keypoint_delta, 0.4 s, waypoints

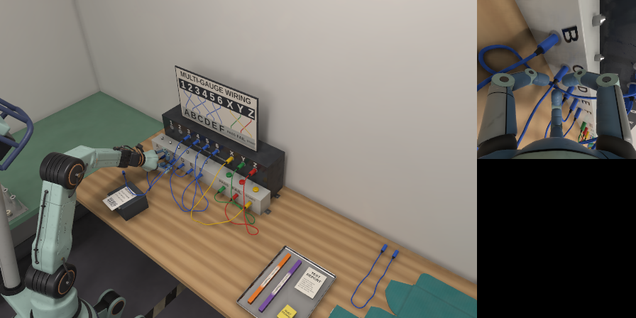R -346 1136 1319, 60 60 53, 79 -57 -25, 22, tips 0 -21 133, 16 9 133, -15 9 133. Base. Camera 1186, -2 65 76, 100 3 0

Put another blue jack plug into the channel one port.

R455385426414520515414533548t500503500i500500500m499500500
